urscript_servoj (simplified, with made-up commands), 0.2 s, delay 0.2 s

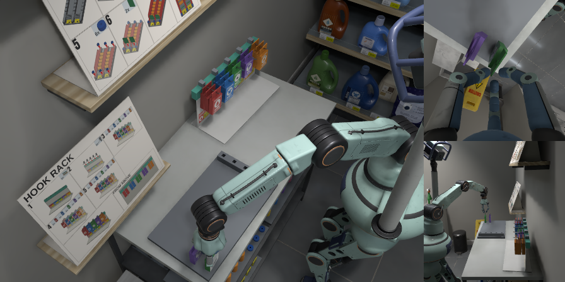R joints -57 55 53 -5 69 -122, 358 563 983, 0 0 -100, -100 -1 0, 19, tips 0 -17 147, 15 9 146, -15 9 147. Torso joints 307. Base. Camera 97 997 2184, 31 -53 -79, -87 -50 0
servoj([-0.9982, 0.9629, 0.9188, -0.0849, 1.2098, -2.1289])
rq_move(222)
set_thumb([0.000, -0.017, 0.147])
set_index([0.015, 0.009, 0.146])
set_middle([-0.015, 0.009, 0.147])
set_torso([0.307])
set_base([0.000, 0.000, 0.0000])

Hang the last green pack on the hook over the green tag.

servoj([-0.9965, 0.9736, 0.9328, -0.0857, 1.1847, -2.1281])
rq_move(244)
set_thumb([0.000, -0.010, 0.147])
set_index([0.010, 0.005, 0.147])
set_middle([-0.009, 0.005, 0.147])
